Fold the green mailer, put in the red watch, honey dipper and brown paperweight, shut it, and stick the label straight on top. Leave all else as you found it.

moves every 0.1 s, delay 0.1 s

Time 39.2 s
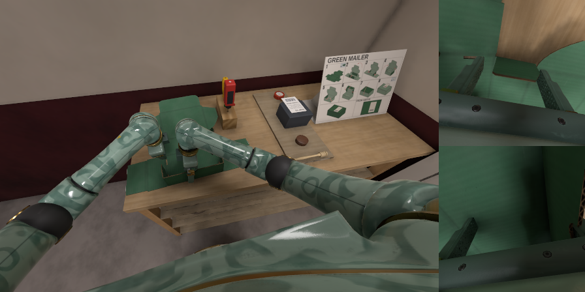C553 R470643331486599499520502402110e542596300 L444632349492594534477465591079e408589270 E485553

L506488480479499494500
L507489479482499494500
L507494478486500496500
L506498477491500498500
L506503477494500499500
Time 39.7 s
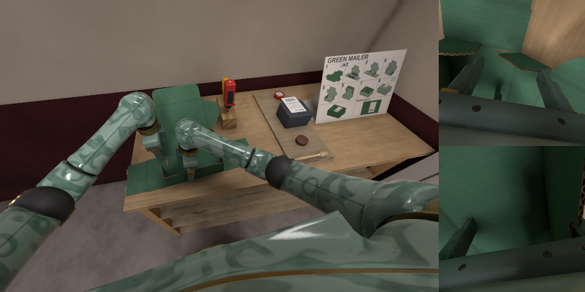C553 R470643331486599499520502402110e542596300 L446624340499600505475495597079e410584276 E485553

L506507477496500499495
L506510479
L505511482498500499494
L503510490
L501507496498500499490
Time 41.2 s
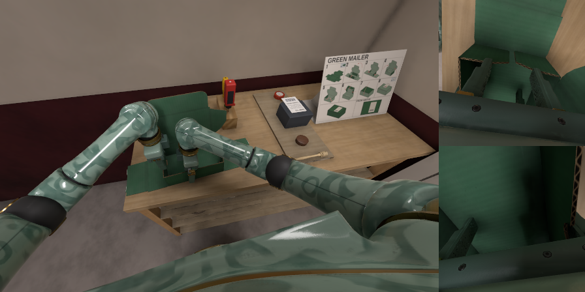C553 R471642331487599498523501403110e543595300 L450626329500600501475499597057e406585272 E485553

R502461499499496500500
R501459500
R500464500
R502473501499502499491
R512485504499507498500
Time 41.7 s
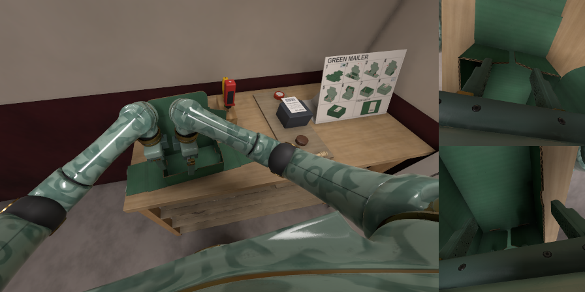C553 R471623330486599497528501404110e544589307 L450626329500600501475499597057e406585272 E485553

R524492508499513497486
R538496511499520496500e530496507
R546496513500525495486e537494508
R550496514500528494500e541490508
R550496514499528494485e541486509
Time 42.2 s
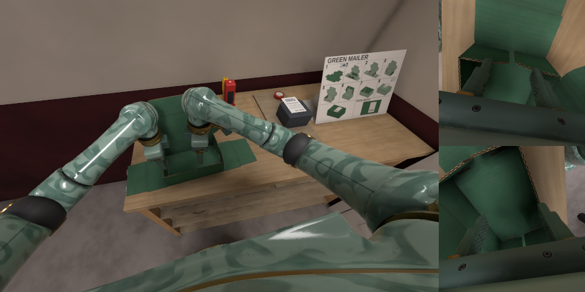C553 R486618334491600499501499400073e555585311 L450626329500600501475499597057e406586272 E485553

R550497514499528494500e540485506
R549498514499529495484e539486503
R547501514499530497500e538489498
R545506513499531498484e537494493
R543508513499532499500e535496490
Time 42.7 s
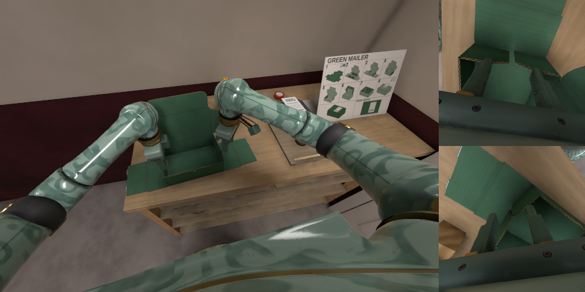C553 R511616340499600500451500413042e576579313 L450626329500600501475499597057e406586272 E485553

R543509514499533500484e533496489
R543509514500532500500e532496488
R542508514500531500490e529496487
R536507512500527499500
R528505510500522499500
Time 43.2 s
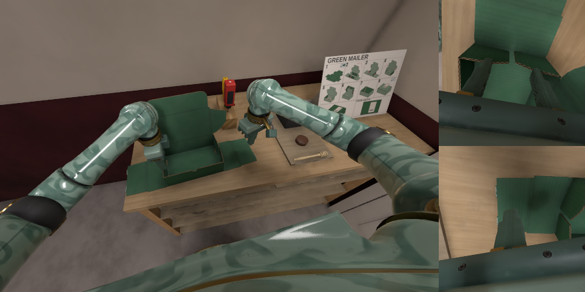C553 R534621346499600500412499453000e593577307 L450626329500600501475499597057e406586272 E485553

R516504505500512500500
R506501502500504500500
hold
hold
hold
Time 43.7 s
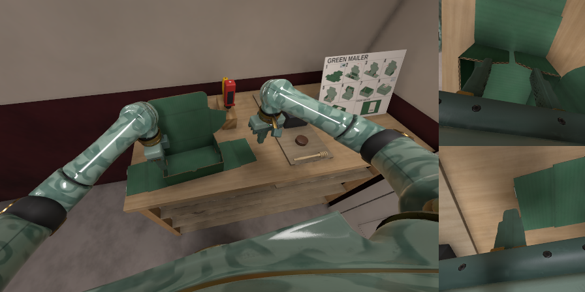C553 R542622349500600500404500472000e598575305 L450626329500600501475499597057e406586272 E485553

hold
R499500501
hold
R499501501
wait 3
R500509506
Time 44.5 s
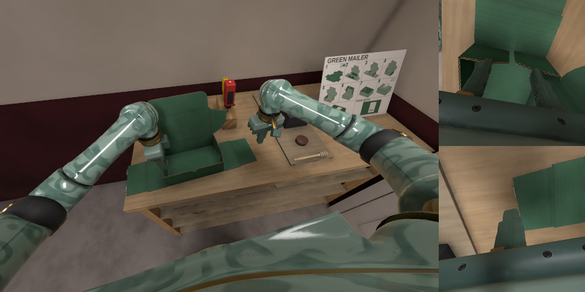C553 R541622349500600500404500472000e598576305 L450626329500600501475499597057e406586272 E485553

R500520511
R500531516
R501537518
R500536515
R499530509
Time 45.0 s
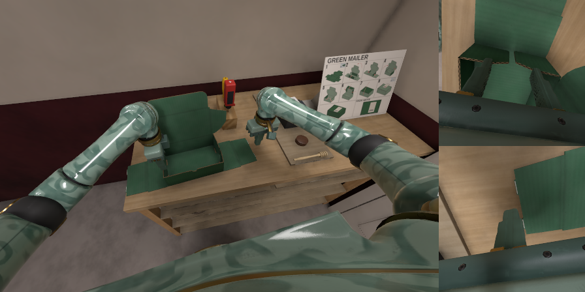C553 R542633355500600499404500472000e593581304 L450626329500600501475499597057e406586272 E485553

R498521504
R497514501
R493507498
R489502497
R489498497
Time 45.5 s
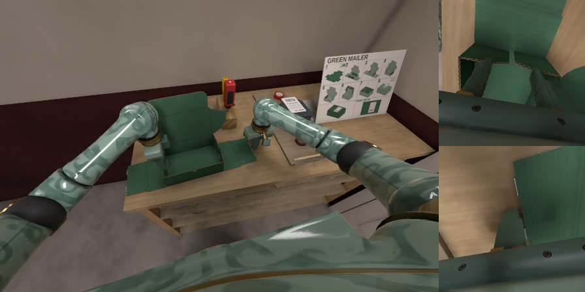C553 R540644357500600500404500472000e588585303 L450626329500600501475499597057e406586272 E485553

R494494499
R495485499
R494478499e502495503
R490476498
R486478497
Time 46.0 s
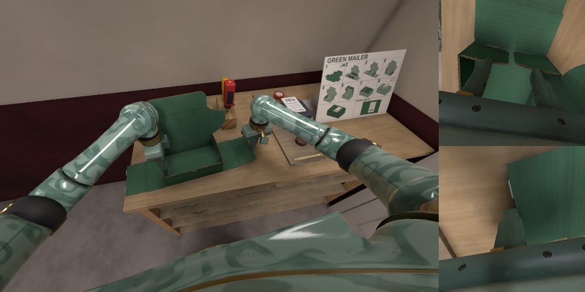C553 R538638356501600500404501472000e588584304 L450626329500600501475499597057e406586272 E485553

R482480495500500501500
R482484494
R498499499
R515516505
R522530507
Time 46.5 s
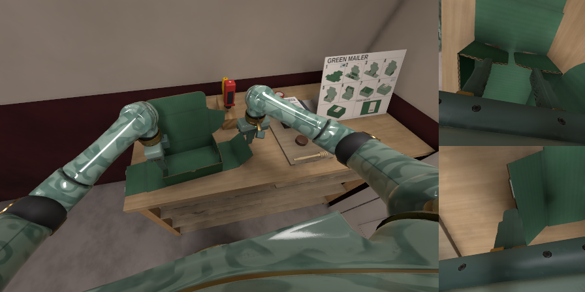C553 R533631355500600500404501472000e587581307 L450626329500600501475499597057e406586272 E485553

R517533505
R504523501
R492508498500500500510
R488489497
R491474498501500500527
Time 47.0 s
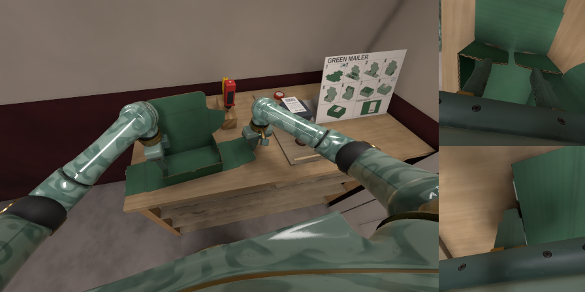C553 R538642356500600500404500472003e588585303 L450626329500600501475499597057e406586272 E485553

R490465499503500501500
R489463501506500502525
R487464503510500504500e506493502
R484466504514500505526e505497499
R481469502516500505500e505500497
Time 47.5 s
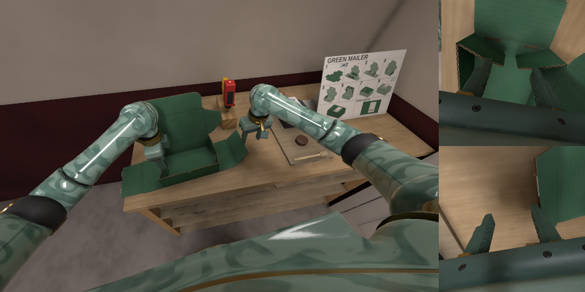C553 R533626356497600509404500472054e590580306 L450626329500600501475499597057e406586272 E485553

R478473499518501506520
R474480497518501509500
R470487495516501512500
R465495493513501516500
R461503491510501519500
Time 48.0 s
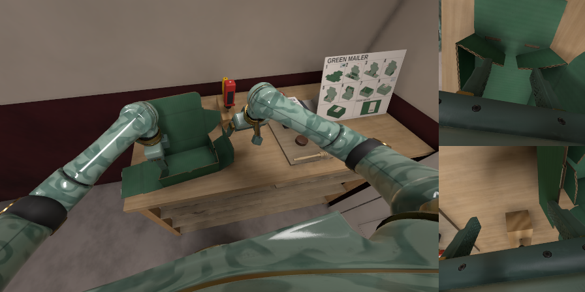C553 R522614356485591538404496473100e591583303 L450626329500600501475499597057e406586272 E485553

R462510490504501521500
R466515490498501522500
R472520491495500521500
R477521493495500519475
R479516493496499514500
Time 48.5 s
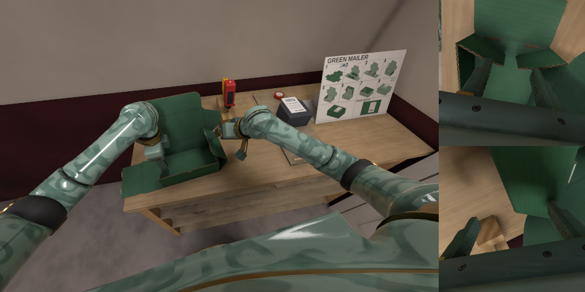C553 R504619352456578544410464475100e590594294 L450626329500600501475499597057e406586272 E485553

R480510493497499508469
R482507494499499501500
R484509494500500494495
R487518495503500484500
R492526497505499476496
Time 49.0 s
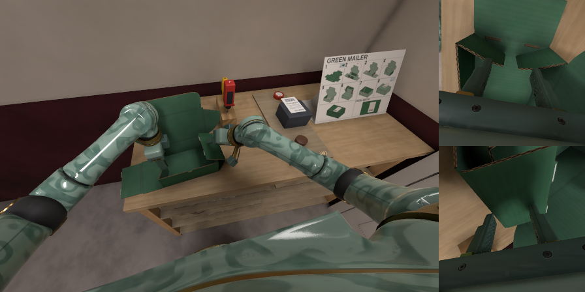C553 R495623350448574543415454475050e585598291 L450626329500600501475499597057e406586272 E485553

R496533498505499474500
R498500502499500502500 L499501502
R496498501497499508500
hold
R499504500499500499500
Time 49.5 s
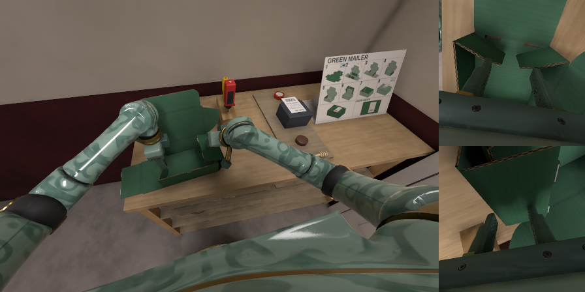C553 R495623349463579550407473473046e579599293 L450626329500600500475500597058e406585272 E485553

hold
R500502500499500500500
R500502500499500500464 L499503499
R500504499 L496502498500497500500
R501506499 L493501496500494500500
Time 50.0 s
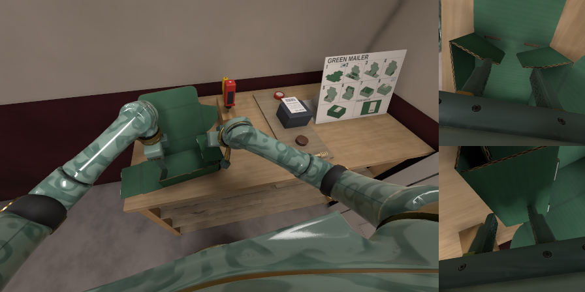C553 R495623350463579549407474473041e578599294 L450626329500600501475500597058e406585272 E485553

L491495496
L491489496499498500529
L489490496
L487495496
L491499497
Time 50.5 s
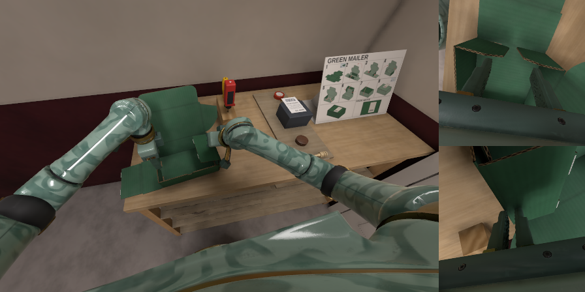C553 R495623350463578550407473474011e579599293 L446623328500600500470500595058e402583271 E485553

hold
L500500500
hold
hold
hold
L499505499
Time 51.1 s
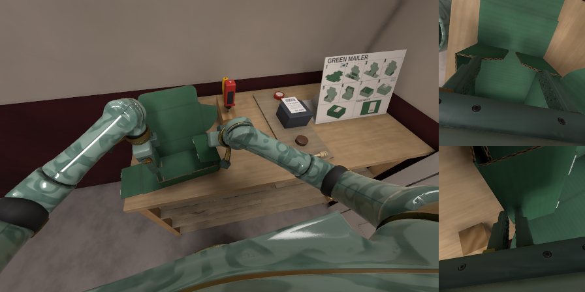C553 R495623350463578550407473474011e579599293 L444622327500600500470500595086e400582270 E485553

L499509499
L499511499
L500509500500500500490
L500509500
L501510500500501500490
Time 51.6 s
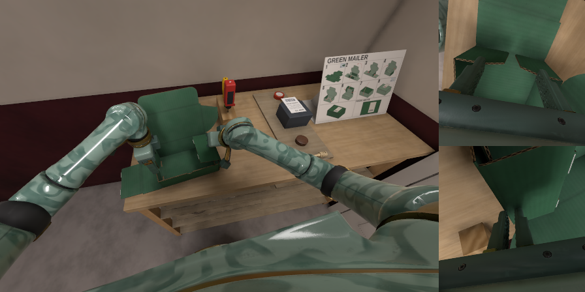C553 R495623350463578550407473474010e579599294 L443625327500600500470500595076e401584269 E485553

R500507499 L501513500
L501513500499500500500
L501514499e507509496
R500507500497499500508 L501515499
R499507501493497506500
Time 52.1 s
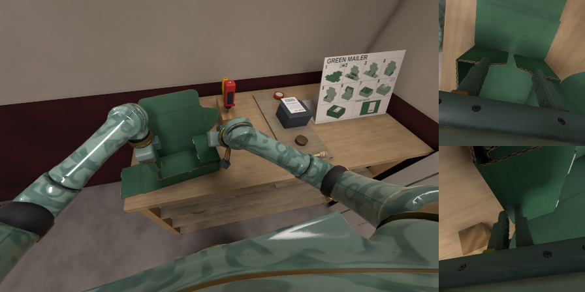C553 R495624350463578550407473473010e578599294 L443626328500600501470499595065e401585269 E485553

R499508503489495513520 L500515499
R498508503489495517500
R496508502491498518517
R492508500492499517500
R490502500494500516514
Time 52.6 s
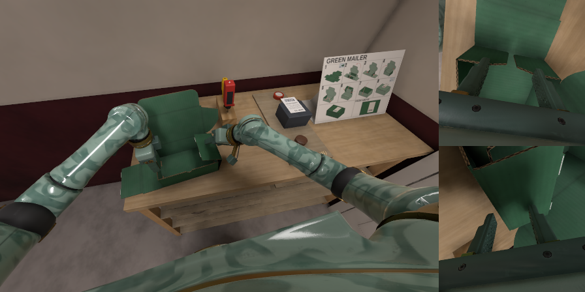C553 R493625350441572537419447474048e585598292 L443626328500600501470499595064e402586269 E485553

R491499499496500510500
R490499499
R490500499500500497500
R492502499502500494500
R495502500
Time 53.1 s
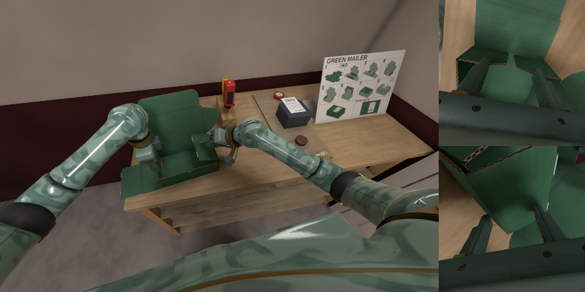C553 R489624349435567535425439476062e584599290 L443626328500600502470499595065e402586269 E485553

hold
hold
R498505501502500492495
R498510501505500483490
R498513501508500476500
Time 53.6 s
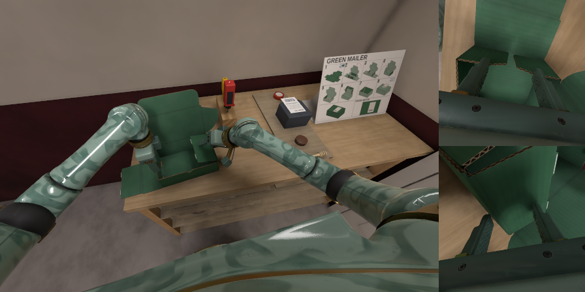C553 R489626349442572538419448474053e582600291 L443626328500600501470498595065e402586269 E485553

R497516501509499473496
R499520503509500474500
R500523503508500478496
R502522503506500482500
R503520503504500487500
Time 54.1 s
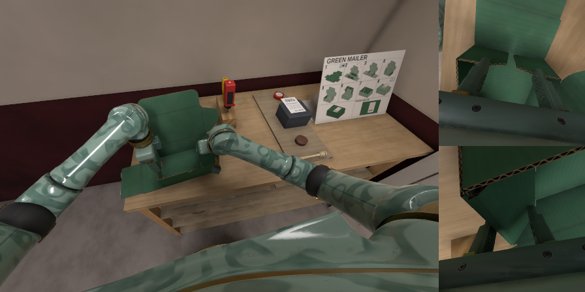C553 R489634349475584549405490469045e569600295 L444626328500600501470499595064e402586269 E485553

R505513504502500492500
R507507504501500497481
R507502504500500499500
R506500504500500500490
R505501504500500499484
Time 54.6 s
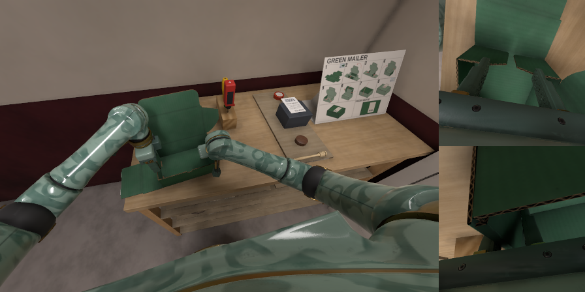C553 R491638350483584551405499469022e567601295 L444626328500600501470499595065e402586269 E485553

R505503504
R502508503
R502513503
R502514503499500499496
R502514503
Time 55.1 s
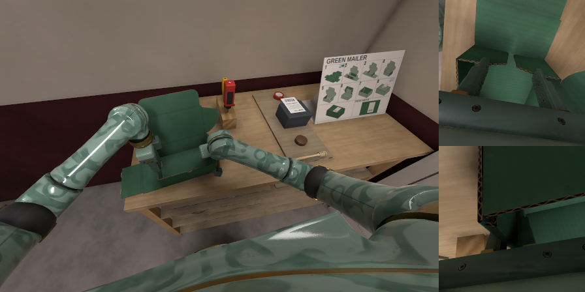C553 R492638351482583552405499469013e568601295 L444626328500600501470499595065e402586270 E485553

hold
hold
R502511503499500498500
R501509503
R502503503
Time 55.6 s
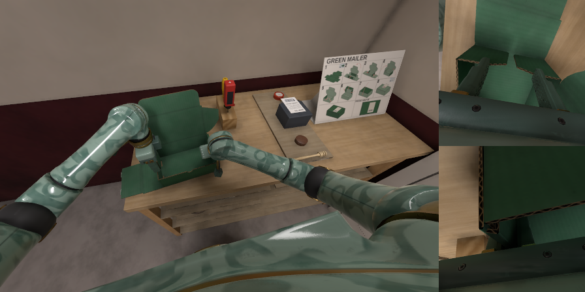C553 R493639351482583552405499469012e569601295 L444626328500600501470499595065e402586269 E485553

R501500503
R501499503
hold
hold
hold
R501507502
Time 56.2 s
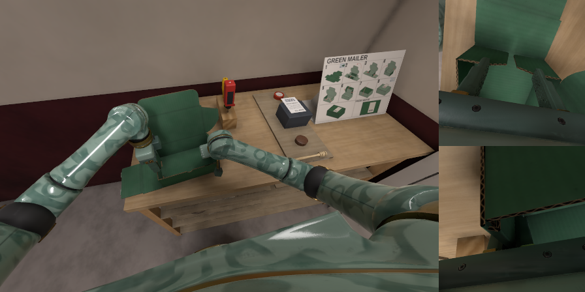C553 R493638350483584551405500469010e568601295 L444626328500600501470499595065e402586269 E485553

R500513502
R501514502
R501512502499501499496
R501511502499501499509e501499502
R501511502499500499512e501499502
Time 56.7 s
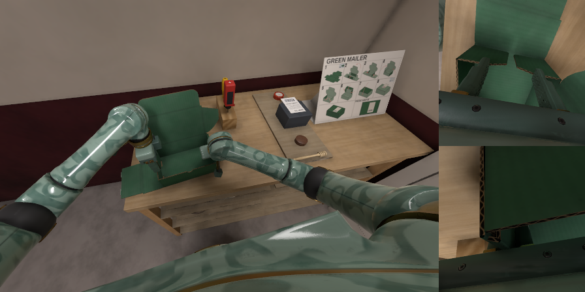C553 R493640351483584552405499469010e568601295 L444626328500600501470499595065e402586269 E485553

R503510503501500495500
R505509505504500491512
R506509505506500489500
R505509505506500489500
R504509505504500493500
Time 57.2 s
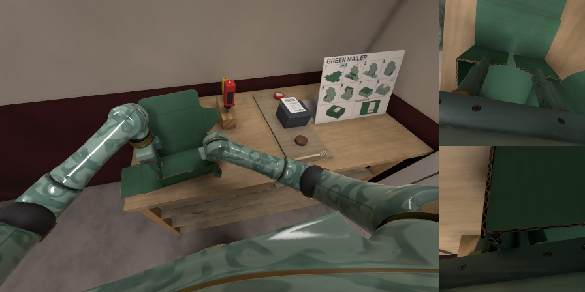C553 R495640351493584553406512469034e565601296 L444626328500600501470499595065e402586269 E485553

R501509504502500498494
R497505502500501506500
R495501502498501511485 L499514498
R494502502498501512500 L499507498
R497502503500501508493 L499499498
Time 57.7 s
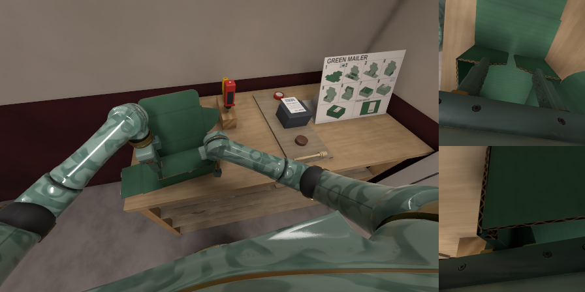C553 R494640350488585550405505469014e566601295 L444626328500600501470499595065e402586269 E485553

R499503502501500505500 L498491495499500500497
L497483493500499500489
R503503501 L494485492500492500500
R507503502501501500500 L491492492500483500488
R510503502 L488496491500474500500
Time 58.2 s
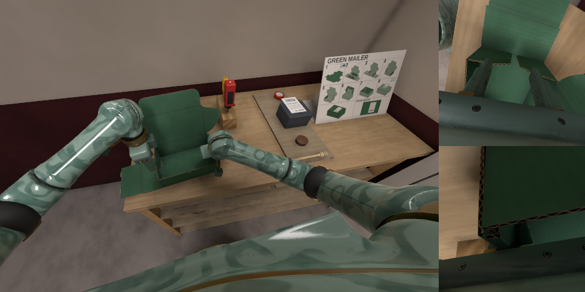C553 R494640350483585550405499469009e569601294 L442621324500600500463500593044e398582268 E485553

R511503502501501500500 L486496489500469500488e484493490
R512503502501501500500 L484496488500467500500e483493488
R513503502501502500500 L483496488500466500491e482492487
R514503502e514497500 L483499491500466500500e484493488
R515503502501501501500 L484503493500466500492e487495488
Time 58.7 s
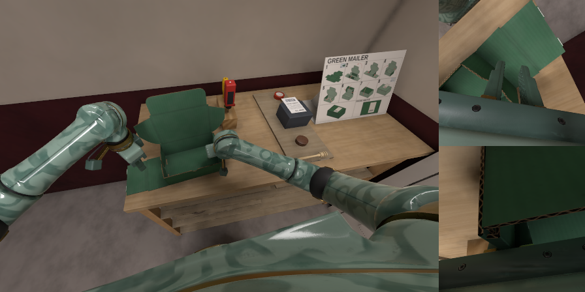C553 R499640351485585551404500472009e572601293 L434619318500600500419500558022e389578263 E485553

R515503503501501501500 L484506495500467500500e489497488
R514503503501502500500 L483506495500467500493e490497488
R513504502 L483507495501467500500e490498488
R511504502501501500500 L483507496501468500495e491498489
R510504502 L486506496500472500500e493498491
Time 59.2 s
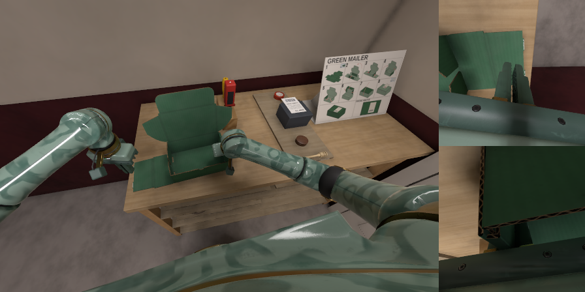C553 R506640352486585551403500474009e578599293 L425622316500600500400500502000e383576257 E485553

R510504502 L489504498500478500500
L494503499500487500500
R504504501501500500500
hold
L501499500
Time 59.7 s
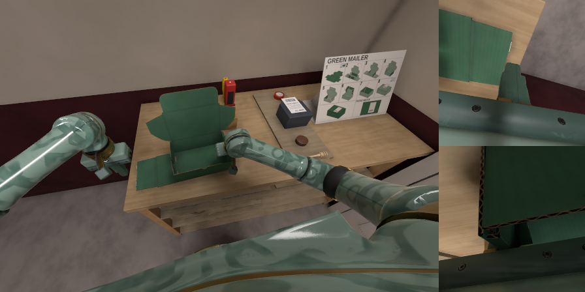C553 R508640352486585551403500475009e581599293 L421624315500600500403500475000e381575254 E485553

L500501501
L497509504
L494519508
L490530513
L488536514500501501500
L491534512
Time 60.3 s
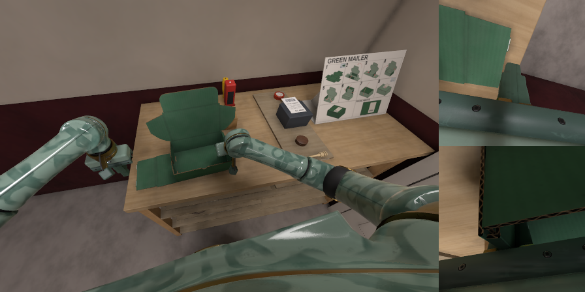C553 R508640352486585551403499475009e581599293 L419631318501600500403500476000e383578255 E485553

L496528508
L500521504
L502514502
L507507502
L512502503
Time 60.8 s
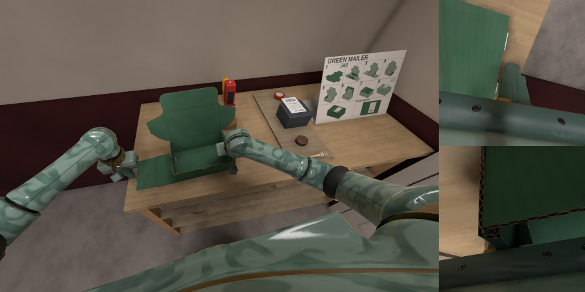C553 R508640352486585551403500475009e581599293 L417644322500600500403500476000e388584255 E485553

L511498503
L507494502
L505486501
L506479501
L509476503
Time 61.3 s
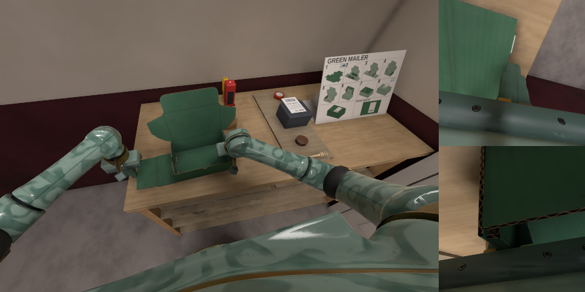C553 R509640353487585551403500475009e581599293 L420642323499600500403499476000e389584257 E485553

L513477504
L518479506
L519484505e506498510
L502499501
L483516495
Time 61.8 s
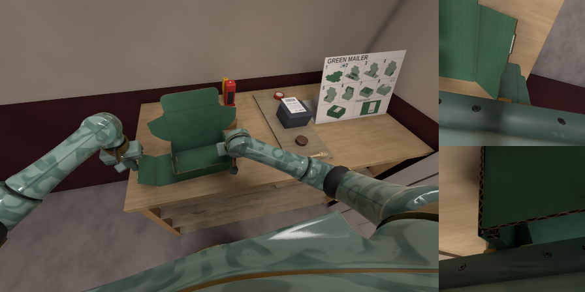C553 R509640353487585551403500475009e581599293 L425631324499600500403499477000e389580261 E485553

L477530493
L483532495
L496522499
L507508502500500500510
L511490503
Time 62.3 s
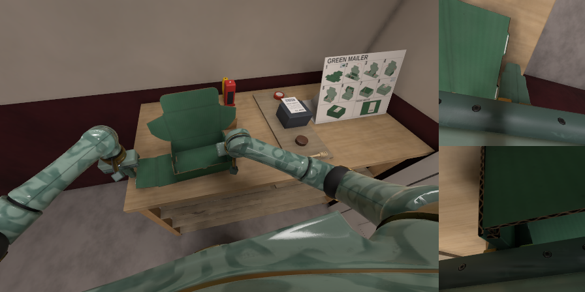C553 R509640353487585551403500475009e581599293 L418643323500600500403500476000e389584256 E485553

L511475504501500500522
L512465505503500500500
R496504498500500502497 L515464507506500501527
L511465511511500503500
L511467513515500504525
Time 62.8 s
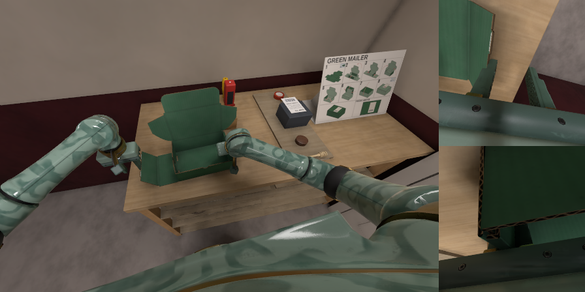C553 R509640353488585552403501476009e580599293 L423630324499600504403499477054e387580259 E485553

L514469512517500504500e499500499
L519474511518500504521
L524481511520500502500
L528488512520499499500
L532496512520499494500
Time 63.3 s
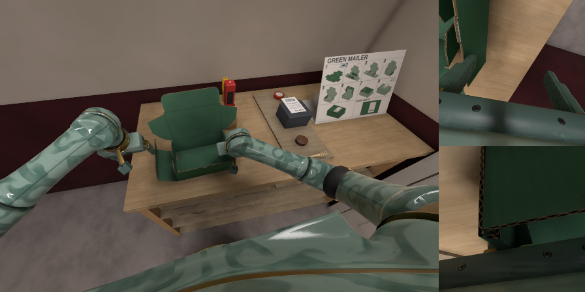C553 R509640353488585552403500476009e580599293 L431616330493594534403501477100e387580259 E485553

L536504513518499490500
R497504498 L536512512514499485500
R497504498501499501500 L533517510510499482500
L527521507508500480500
L521521506506501481475
